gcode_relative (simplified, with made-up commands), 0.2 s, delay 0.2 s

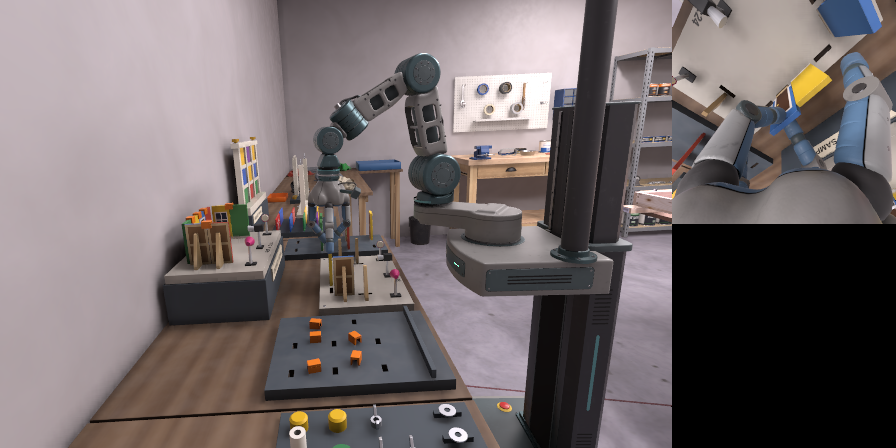R 494 -15 111, 4 0 -100, 100 7 4, 1, tips 0 -9 156, 97 0 156, 0 11 156, -98 0 156. Base. Camera 421 988 402, 5 -97 -24, -100 -4 -5

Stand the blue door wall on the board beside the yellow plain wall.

G91 G1 X-0.3 Y-0.5 Z-5.1 A0.0 B0.0 C0.0 S0.0
